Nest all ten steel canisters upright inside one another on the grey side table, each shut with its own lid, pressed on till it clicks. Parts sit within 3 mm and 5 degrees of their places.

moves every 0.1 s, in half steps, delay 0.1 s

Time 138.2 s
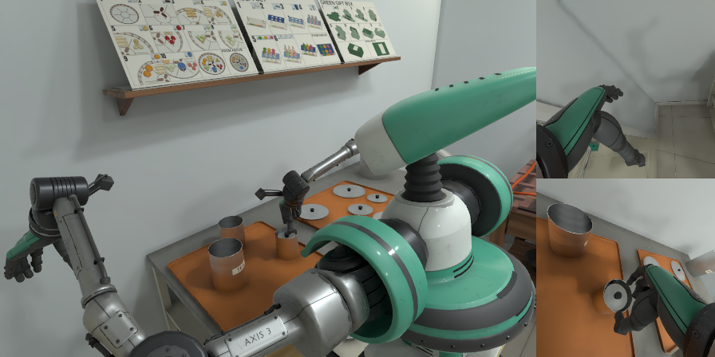C522 R510638478500600497487503599042t515509618i515588621m507543574r491540565l479539559e589567487 L396594374500600500595500469096t515521618i521386619m504385620r488385617l472388597e469585311

R505500483494500500500t501499502
R505500483494500500500t499499500
R505500483494500500500
R505500483494500497500t499499500
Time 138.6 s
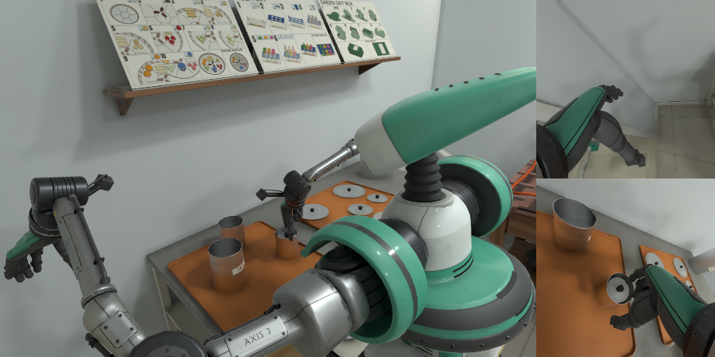C522 R511638474501600493487507599048t516504624i515591625m507543574r491540566l479539560e589567487 L396594374500600500595500469096t515521618i521386619m504385620r488385617l472388597e469585311

R505500483494500497500
R505500483494500500500
R505500483494500500500
R505502483496500499500e501494499
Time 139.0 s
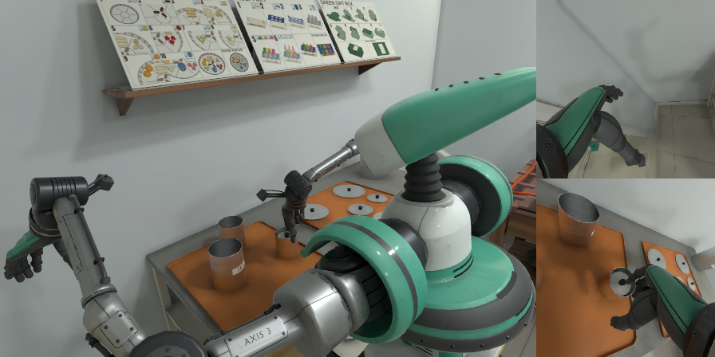C522 R512638470501599489487511599049t515503624i515591625m507543574r491540566l479539560e589567488 L395594374500600500595500469096t515521618i521386619m504385620r488385617l472388597e469585311

R502510489
R500516497
R500514500
R501508501
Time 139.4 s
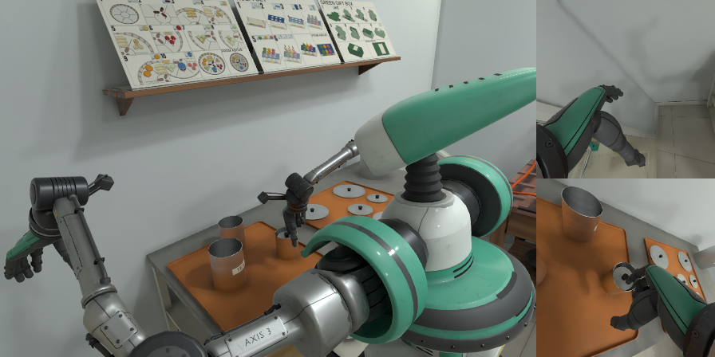C522 R513640468502599487488513598049t515503624i515591625m507543574r491540566l479539560e588567487 L396594374500600500595500469096t515521618i521386619m504385620r488385617l472388597e469585311

R499502504
R496500507
hold
hold
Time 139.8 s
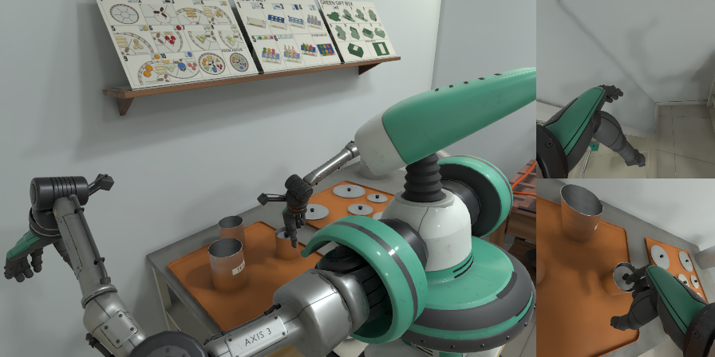C522 R512641469502599487487513598049t515503624i515590625m507543574r491540566l479539560e588568487 L396594374500600500595500469096t515521618i521386619m504385620r488385617l472388597e469585311

R501498499
R503492497
R501474499
R499460501
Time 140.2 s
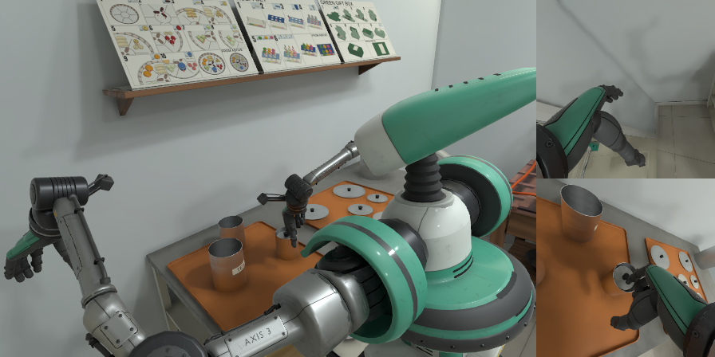C522 R513640468502599487488513598049t515503624i515591625m507543574r491540566l479539560e589568487 L396594374500600500595500469096t515521618i521386619m504385620r488385617l472388597e469585311

R499470501
hold
R500498500
hold
